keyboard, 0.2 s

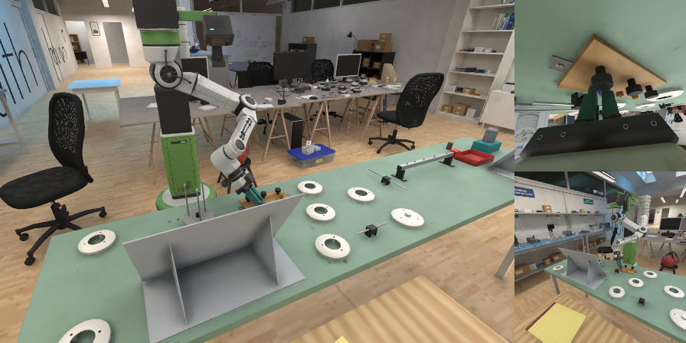R 3 588 895, 61 76 -20, 31 0 95, 13. Base. Camera 616, 0 45 89, 100 0 0

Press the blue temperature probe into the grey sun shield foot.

> r9 x13
